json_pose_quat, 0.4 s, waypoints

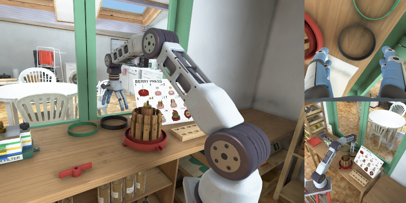R 732 -540 124, -3 -2 -100, 86 -50 -1, 126, tips 19 -74 147, 18 74 147, -18 74 147, -18 -74 147. Camera 498 414 437, 2 -96 -28, -100 -4 7
{"arm": {"position": [0.732, -0.540, 0.124], "rotation": [0.003, 0.867, 0.499, -0.017], "gripper": 0.126, "thumb": [0.019, -0.074, 0.147], "index": [0.018, 0.074, 0.147], "middle": [-0.018, 0.074, 0.147], "ring": [-0.018, -0.074, 0.147]}}

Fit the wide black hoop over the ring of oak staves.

{"arm": {"position": [0.737, -0.543, 0.069], "rotation": [0.002, 0.845, 0.535, -0.001]}}
